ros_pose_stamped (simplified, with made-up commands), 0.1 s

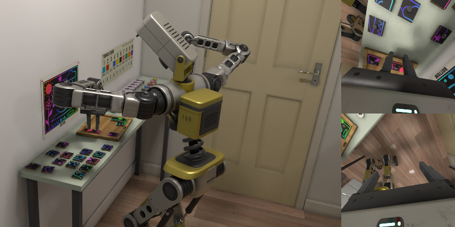R 269 -300 257, 0 0 -100, 0 -100 0, 110. L 386 190 77, 1 -1 -100, 80 60 0, 26. Base. Camera -942 1292 904, 57 -72 -39, -76 -65 9
right_pose: {position: {x: 0.2693, y: -0.3002, z: 0.2567}, orientation: {x: -1.000, y: 0.001, z: 0.000, w: 0.001}}
right_gripper: {position: 0.1100}
left_pose: {position: {x: 0.3864, y: 0.1902, z: 0.0770}, orientation: {x: 0.450, y: 0.893, z: -0.002, w: 0.005}}
left_gripper: {position: 0.0263}
base: {forward: 0.0000, left: 0.0000, turn_left: 0.000}

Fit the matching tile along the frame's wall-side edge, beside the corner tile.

right_pose: {position: {x: 0.2693, y: -0.3002, z: 0.2566}, orientation: {x: -1.000, y: 0.001, z: 0.000, w: 0.000}}
left_pose: {position: {x: 0.3753, y: 0.2511, z: 0.0768}, orientation: {x: 0.612, y: 0.791, z: 0.000, w: 0.000}}
